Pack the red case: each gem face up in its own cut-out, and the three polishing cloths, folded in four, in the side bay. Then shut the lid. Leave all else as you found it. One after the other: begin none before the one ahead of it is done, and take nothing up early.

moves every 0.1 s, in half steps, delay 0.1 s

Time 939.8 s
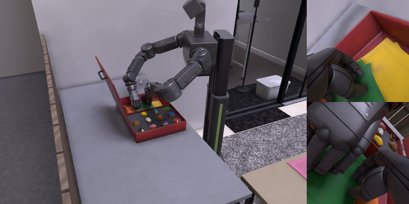C531 R470732624500600499537499407015t513525604i517553605m503553605r490554602l477555591e490663706 L490731632499600501536501407015t512474604i518446605m503447605r489447602l477445592e521660544

hold
hold
Li500501501
L503504500m500499501
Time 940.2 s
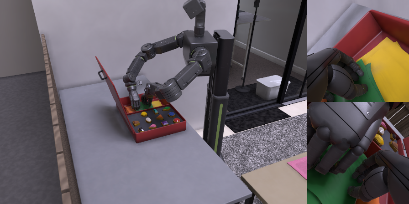C531 R470732624500600499537499407015t513525604i517553605m503553605r490554602l477555591e491664706 L490731632499600501536501407014t512474604i518447605m503447605r489447602l477445592e521660544

hold
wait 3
R501502502 L503502500t501501500i499499499
hold
hold
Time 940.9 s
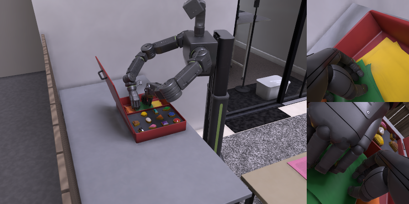C531 R470732624500600499537499407015t513525604i517553605m503553605r490554602l477555591e491664706 L490731632499600501536501407015t512475604i517447605m503447605r489447602l477445592e521660544

R503502500
Lt502501501i501500501m500498501
R503502500
hold
R501504502 Lm500499500
R501502502 Li500500499
hold
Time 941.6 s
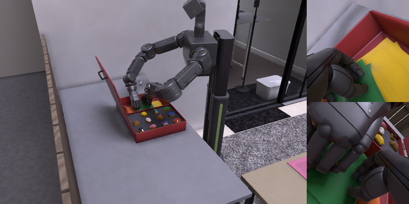C531 R470732624500600499537499407015t513525604i517553605m503553605r490554602l477555591e491664706 L490731632499600501536501407015t513474605i518447605m503447605r489447602l477445592e521660544

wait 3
R501502502
R501504502
R501506502 Li500500501
hold
R503502500 Lt502501500
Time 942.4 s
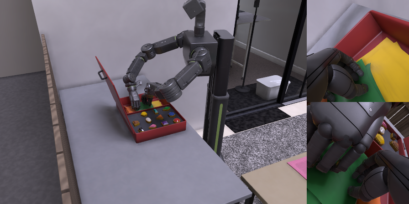C531 R470733624500600499537499407015t513525604i517553605m503553605r490554602l477555591e491664706 L490731632499600501536501407015t513474605i518447605m503447605r489447602l477445592e521660544

hold
L503502500
R502502496 L503502498t501501500
R504502492 L504502492
R506502488 L506504488
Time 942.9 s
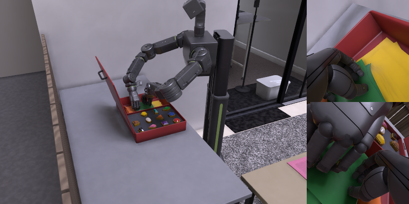C531 R470733623500600499537499407015t513525604i517553605m503553605r490554602l477555591e491664706 L490731631499600501536501407015t513474604i518447606m503447605r489447602l477445592e521660544

R508502487 L507504485
R508502487 L509502486
R508502487 L508502487t499501500
R506502488 L507500490t499500500
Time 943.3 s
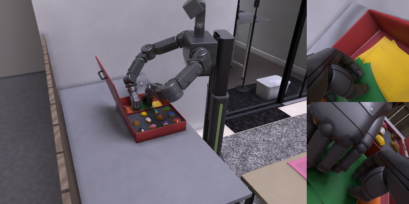C531 R471733621500600500537499407015t513525604i517553605m503553605r490554602l477555591e491664704 L491731629499600501536501407016t514475604i518447606m503446605r489447602l477445592e523659542

hold
L503502498
Lm500501500
hold
hold
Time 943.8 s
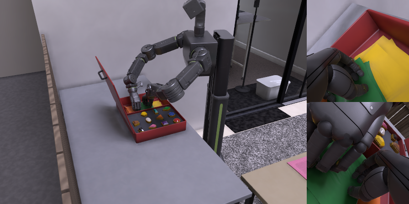C531 R472733620500600499537499407015t513525604i517553605m503553605r490554602l477555591e491665703 L492731628499600501536501407015t513475604i518447606m503447605r489447602l477445592e524659542

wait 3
R503502498 L503502498
R505502494 L504504492
R507502490 L506504488
R508502487 L507504485
R507502485 L508504487
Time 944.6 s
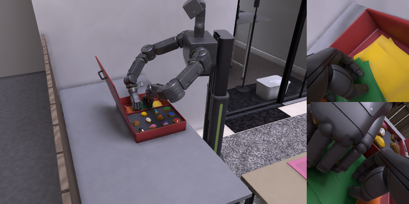C531 R472733619500600499537499407015t513525604i517553605m503553605r490554602l477555591e491665702 L492731627499600501536501407015t513475604i518447606m503447605r489447602l477445592e525659541

R507502485 L508504487
R506500491 L506502491m500501499
hold
hold
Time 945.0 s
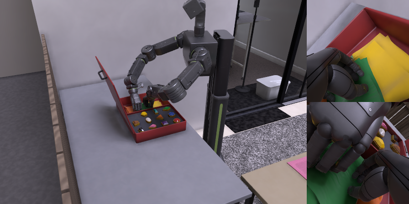C531 R473733617500600500537500407015t513525604i517553605m503553605r490554602l477555591e491665701 L493732625499600501536501407015t513475604i518447606m503447605r489447602l477445592e526658540

Lm500499500
Lm500499501
L503502500
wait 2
R501472502 L501490502
R500444503 L502480503
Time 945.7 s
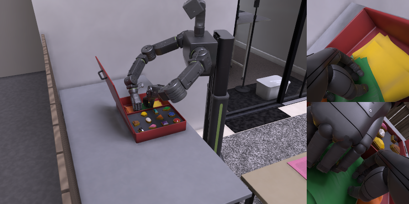C531 R473733617500600499537499407015t513525604i517553605m503553605r490554602l477555591e491665701 L493732625499600501536501407015t513475604i518447606m503447605r489447602l477445592e526658540

R498422504 L501472504499500498500
R496414508t500498500i500503500m500503500r500503500l500503500 L501472504
R494416512498502497500t500492500i500508500m500509500r500508500l500508500e487450522 L499476506
R490420517496506495500t500488500i500512500m500512500r500510500l500512500 L499484508497500500500
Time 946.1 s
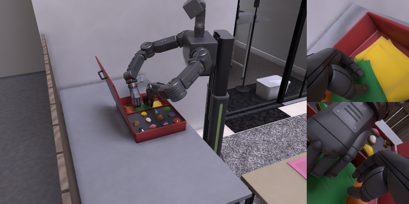C531 R472720618500600499537499407021t513523605i517557605m503556605r490557602l477559592e489658704 L493727625500600501537501407015t513475604i518447606m503447605r489447602l477445592e526656539

R481424531493514488500r500509500l500508500 L494490519493500498500
R471428549491520482500t500495500l500504500 L489494528489500496500
R459432572489524476500 L479496543486500495500
R451438588488526474500l500501500 L474498549484500495500
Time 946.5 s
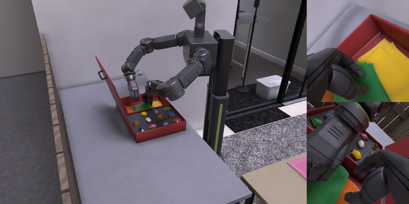C531 R468709623507600495528493404039t512513605i517566605m503565605r490566602l477567592e488653712 L491726628502600496536496407015t513475604i518447606m503447605r489447602l477445592e522656542

R446444599487528472500e510496582 L472500550484500495500
R445448600486530471500e515494581 L476500548484500495500
R446452599485532469500 L482502536
R447456596485534466500 L486506525492500499500
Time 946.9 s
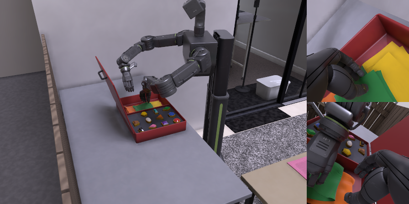C531 R460700638521597486512483402040t512513605i517566605m503565605r490566602l477568592e490653725 L487726635505599488536487408015t513475604i518447606m503447605r489447602l477445592e513656551

R447462596484536465500 L492512513494500499500
R447464596484538465500 L493520508
R447470596484538465500 L498530504
R449474592484538465500e518504544 L500534503499500498500
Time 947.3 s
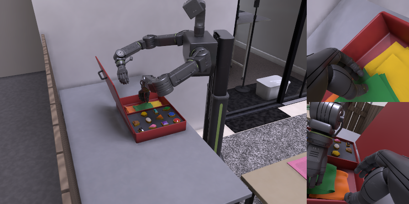C531 R452694652534590472489475404040t512513605i517566605m503565605r490566602l477568592e494654734 L486728637505599486536485408015t513475604i518447606m503447605r489447602l477445592e511657554

R462482570488528474500e513500531 L501528502
Re507500517
hold
hold
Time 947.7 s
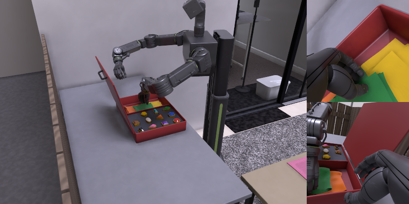C531 R448691660540584463474472408040t512513605i517566605m503565605r490566602l477568592e495655738 L486731637506599485536484408015t513475604i518447606m503447605r489447602l477445592e511659555

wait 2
L502504499
L502508499
L502510499
L502510499
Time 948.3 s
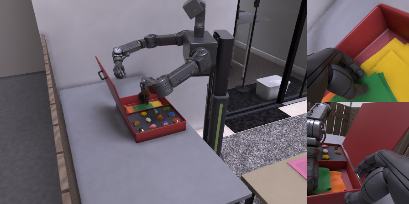C531 R448691660540584463474472408040t512513605i517566605m503565605r490566602l477568592e496655738 L486732637506599485536484408015t513475604i518447606m503447605r489447602l477445592e511660555

hold
L503506500
hold
L503504500
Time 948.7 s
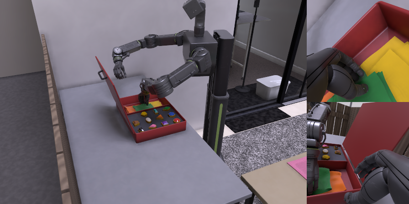C531 R448691660540584463474472408040t512513605i517566605m503565605r490566602l477568592e496655738 L486733637506599485536484408015t513475604i518447606m503447605r489447602l477445592e511660555

L504504499
L509504496
L515504494i500500499
L518502491
L518502491
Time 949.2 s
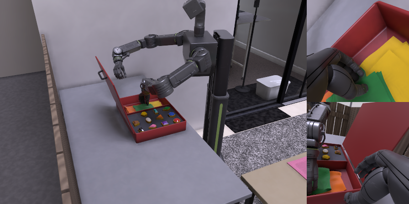C531 R448691660540584463474472408040t512513605i517566605m503565605r490566602l477568592e496655738 L487733636506599485536484408015t513474604i518447605m503447605r489447602l477445592e512660554

L518502491
L517504493
hold
hold
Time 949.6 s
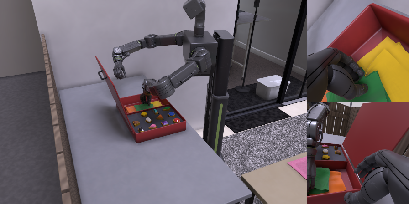C531 R448691660540584463474472408040t512513605i517566605m503565605r490566602l477568592e496655738 L489733635506599485536484408015t513474604i518447605m503447605r489447602l477445592e513661552

hold
hold
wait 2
L502488499502500503500t500507501i500494501m500494500r500494500l500494500
L503474498506500505500t500508501m500493500
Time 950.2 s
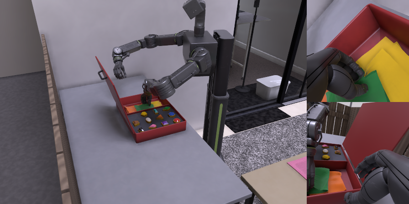C531 R448691660540584463474472408040t512513605i517566605m503565605r490566602l477568592e496655738 L490733635506599485536484408015t513474604i518447605m503446605r489447602l477445592e513660552

L503458498509500506500t500508500i500496500
L502450496511500504500t500502500m500499500
L504442495511498504500
L502436489511496504500t500498500
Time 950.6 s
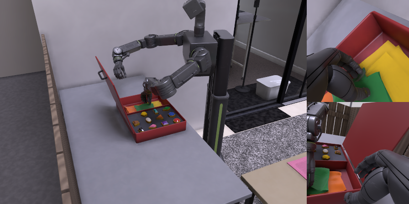C531 R448691660540584463474472408040t512513605i517566605m503565605r490566602l477568592e496655738 L490727634503599490536489407028t513482605i518442605m503441605r489441602l477439592e516658548

L505428479511492504500
L506424468511486504500
L508416457511480504500
L509416451511478504500
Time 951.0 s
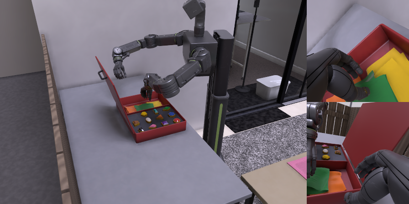C531 R448691660540584463474472408040t512513605i517566605m503565605r490566602l477568592e496655738 L490716631501600496541496409026t513480605i518441605m503441605r489441602l477439592e521653542

L509436461508482504500
hold
L503486490
R501502502
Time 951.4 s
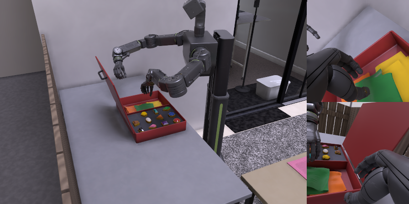C531 R448691660540584463474472408040t512513605i517566605m503565605r490566602l477568592e496655738 L491706626499600500549500413026t513480605i518441605m503441605r489441602l477439592e528650537

hold
L503500500
L505498496t500502500i500498500m500498500r500498500l500498500
L507484475500492500500t500504500i500495500m500496500r500495500l500495500
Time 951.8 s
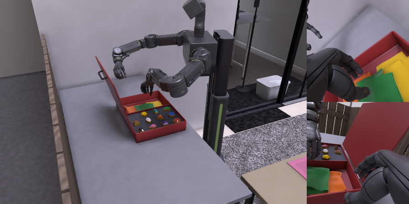C531 R448691660540584463474472408040t512513605i517566605m503565605r490566602l477568592e496655738 L491706626499600500549500413027t513481605i518441605m503441605r489440602l477439592e528649536

L508466450500482500500m500496500l500496500
L507454428500472500500
L507450415500468500500
L504452410500468500500
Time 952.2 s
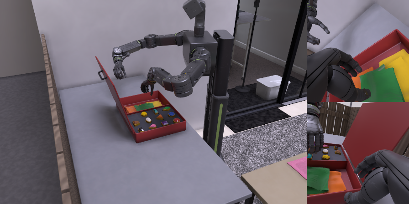C531 R448691660540584463474472408040t512513605i517566605m503565605r490566602l477568592e496655738 L492700617499600500559501419035t512484605i518437605m503437605r489436602l477435592e537646531

L502456409500468500500
L501462407499468498500
L499468404499466498500
L495474402500466500500
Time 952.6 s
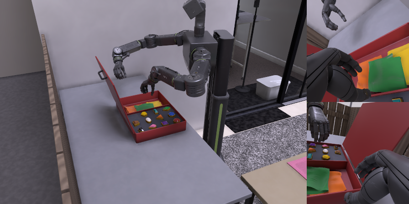C531 R448691660540584463474472408040t512513605i517566605m503565605r490566602l477568592e496655738 L491694603499600500572500430035t512484605i518437605m503437605r489436602l477435592e552643526

L491478400500466500500
L487482398500466500500
L486484396500464500500
L481486393500464500500
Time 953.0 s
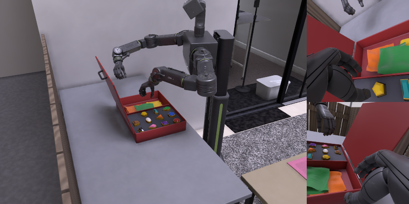C531 R448691660540584463474472408040t512513605i517566605m503565605r490566602l477568592e496655738 L489690587499600500583501444035t512484605i518437605m503437605r489436602l477435592e564642524

L477488391500464500500
L473492389497464500500
L472494391497466500500
L480498418498474501500
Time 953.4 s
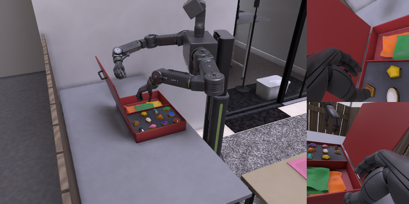C531 R448691660540584463474472408040t512513605i517566605m503565605r490566602l477568592e496655738 L485689570500600500592500461035t512484605i518437605m503437605r489436602l477435592e571641524

hold
L496500481
hold
hold
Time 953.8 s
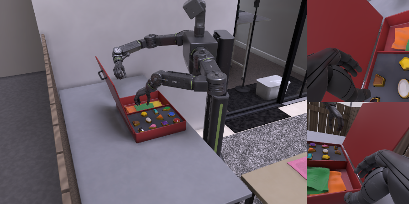C531 R448691660540584463474472408040t512513605i517566605m503565605r490566602l477568592e496655738 L484688564499600500594501467035t512484605i518437605m503437605r489436602l477435592e573641524

hold
B499500501
B494501509
B484502525
B473503543
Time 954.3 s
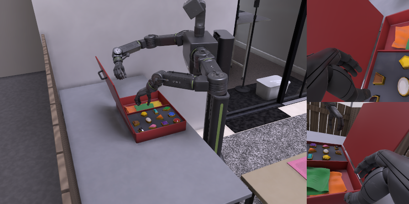C531 R449692656541584464476472407040t512513605i517566605m503565605r490566602l477568592e496655735 L488689561500600500595500470035t512484605i518437605m503437605r489436602l477435592e580641524

B463503557
B458504566
B456504569
B459504566
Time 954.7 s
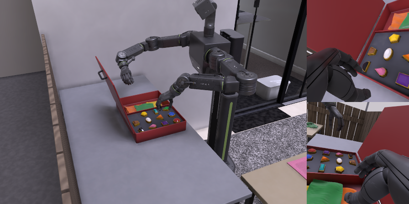C531 R469691632546584472493472404040t512513605i517566605m503565605r490566602l477568592e499655718 L524688545499600500599501487035t512484605i518437605m503437605r489436602l477435592e619641525

B464503556
B473503542
B484502524
hold
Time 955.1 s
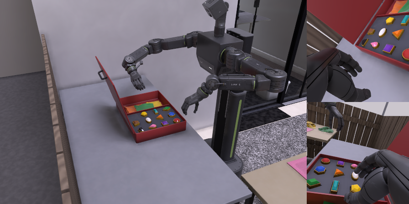C531 R484691618549584478506472404040t512513605i517566605m503565605r490566602l477568592e503655707 L550688538499600500600501500035t512484605i518437605m503437605r489436602l477435592e646641530

hold
hold
hold
hold
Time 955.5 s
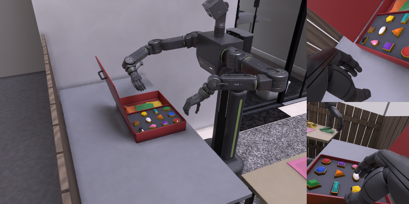C531 R483691617550584478506472404040t512513605i517566605m503565605r490566602l477568592e503655707 L549688538499600500600501500035t512484605i518437605m503437605r489436602l477435592e647641530

hold
hold
hold
hold
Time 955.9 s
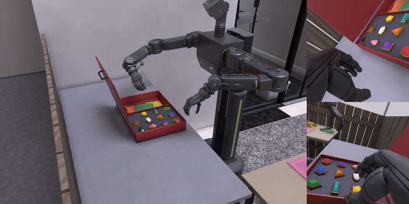C531 R484691617550584478506472404040t512513605i517566605m503565605r490566602l477568592e503655707 L549688538499600500600501500035t512484605i518437605m503437605r489436602l477435592e647641530

hold
R482490526497512490500t500499500i500501500m500502500r500501500l500501500
R462480550496524481500
R444470569491534472500m500501500r500501500l500501500
R437466576492538469500t500499500
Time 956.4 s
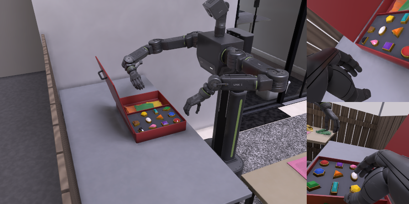C531 R479689622553580472495470405041t512513605i517567605m503567605r490567602l477568592e504655711 L549688538499600500600501500035t512484605i518437605m503437605r489436602l477435592e647641530

R434464576491538467500e514516549
R433466571491538467500e515524541
R433466567491538467500e513520535
R433468561491540467500e510514530
